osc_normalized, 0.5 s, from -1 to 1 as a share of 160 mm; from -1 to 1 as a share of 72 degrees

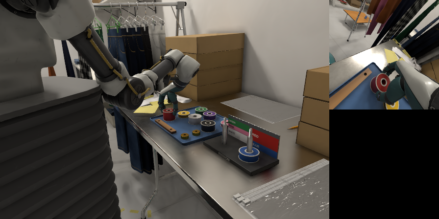R 533 -59 42, 0 0 -100, 17 98 0, 50, tips 15 15 124, 24 79 125, 6 80 125, -10 40 64, -21 39 57. Base. Camera -223 -610 384, 75 57 -34, 59 -81 -6

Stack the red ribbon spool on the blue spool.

[-0.010, -0.023, 0.075, 0.000, 0.000, 0.000, 0.28, -0.006, -0.044, 0.006, 0.006, 0.018, 0.000, 0.000, 0.015, 0.001, 0.001, 0.001, -0.028, 0.000, 0.001, -0.017, 0.000, 0.000, 0.000]
